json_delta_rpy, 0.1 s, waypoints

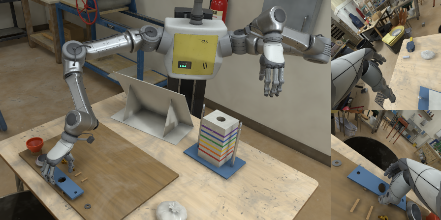R 691 -551 61, 0 0 -100, 72 -69 0, 66, tips 12 10 134, 25 92 136, 6 92 135, -11 93 131. L 620 193 464, 0 0 -100, -100 0 0, 104, tips 9 10 133, 25 -112 135, 6 -113 135, -11 -113 131. Base. Camera 1613 -204 953, -85 4 -52, 2 100 6

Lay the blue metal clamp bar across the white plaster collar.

{"right": {"position": {"x": 0.7, "y": 1.4, "z": 0.7}, "rotation": {"roll": 0.0, "pitch": 0.0, "yaw": 0.1}, "thumb": {"thumb_x": -0.4, "thumb_y": -0.5, "thumb_z": -0.1}, "index": {"index_x": 0.0, "index_y": 0.1, "index_z": 0.0}, "middle": {"middle_x": 0.5, "middle_y": 0.0, "middle_z": 0.0}, "ring": {"ring_x": 0.0, "ring_y": 0.4, "ring_z": 0.0}}, "left": {"position": {"x": 0.6, "y": 0.4, "z": -0.6}, "rotation": {"roll": -0.1, "pitch": -0.1, "yaw": 0.0}}, "base": {"forward": 0.0, "left": -0.1, "turn_left": 0.0}}
